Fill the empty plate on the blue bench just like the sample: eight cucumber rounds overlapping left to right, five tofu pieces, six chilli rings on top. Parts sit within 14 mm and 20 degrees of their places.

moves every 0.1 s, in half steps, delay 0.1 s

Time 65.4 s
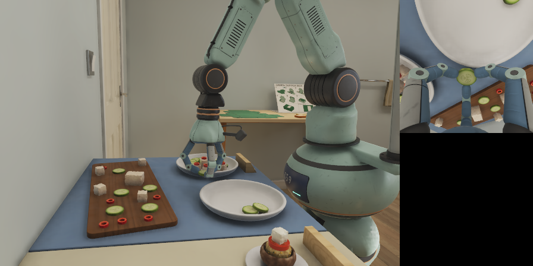C511 R506562422499600496425496434033t500476632i521512632m479512632e548426445

R589500443
R591502445496498499500
R587502446
R581506449496498499500
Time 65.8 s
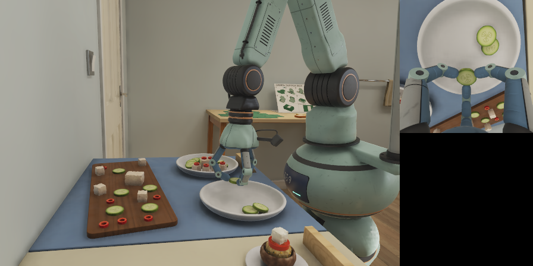C511 R525562410499600493426495433033t500476632i521512632m479512632e556422440

R570510455
R549514470498498498500
R527516482498498498500
R511514492
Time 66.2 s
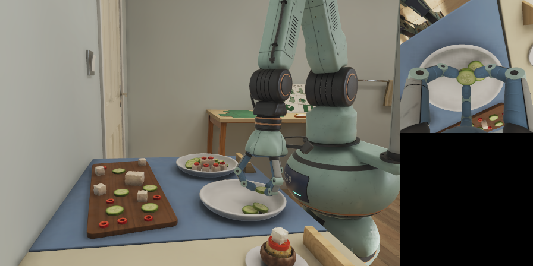C511 R538564402499600492427494432033t500476632i521512632m479512632e561421434

R504508497
hold
hold
hold
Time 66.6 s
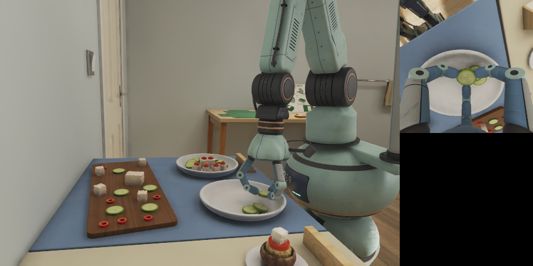C511 R539566401499600491427494432033t500476632i521512632m479512632e560422433

hold
hold
R498500500
Ri496498498m503497499
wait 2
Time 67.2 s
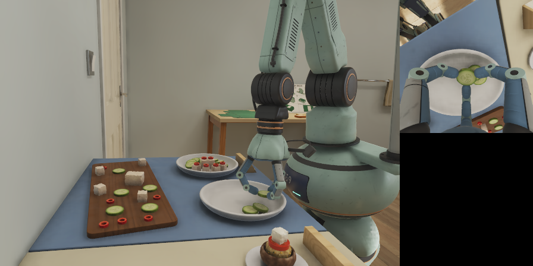C511 R539566401499600491427494432033t500476632i521512632m479512632e560422433

R498510500
R496520501
R496520501
R498516500
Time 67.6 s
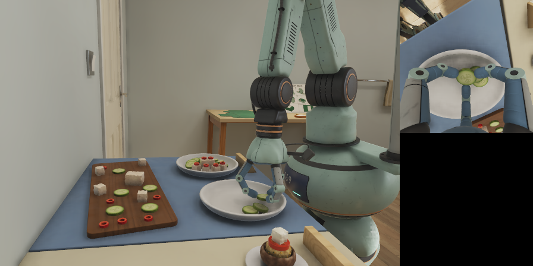C511 R539569401500600491427494432033t500476632i521512632m479512632e558424431

R500512500
hold
R498502500
hold
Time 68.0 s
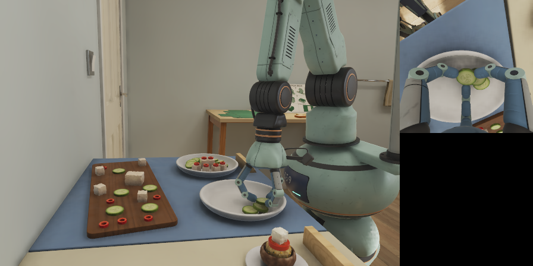C511 R538571401499600491427494432033t500476632i521512632m479512632e556426430

hold
hold
Rt500501499i499499499m502499499
Rt500500499i499500500m501500500
Rt500498500i502501500m498501500
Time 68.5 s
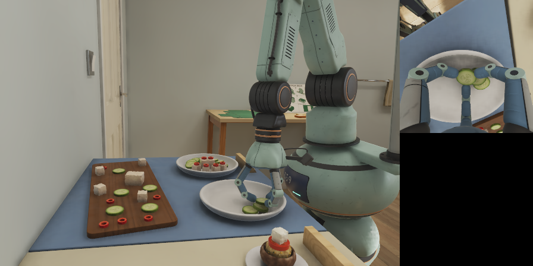C511 R538571401499600491427494432033t500475632i521512632m479512632e556426430

Rt500497500i503502500m497502500
hold
Rm498501500
Rm499501500
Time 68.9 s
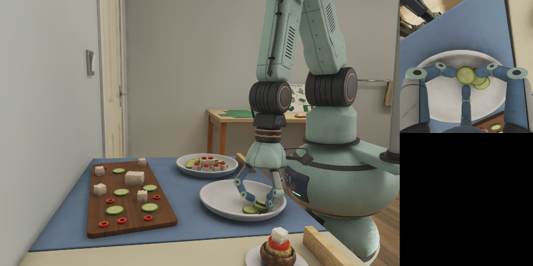C511 R538571401499600491427494432040t500472632i524514632m476513633e556426430

hold
R500494500t500499501
R500484500i500500501
R489472498
R470462494
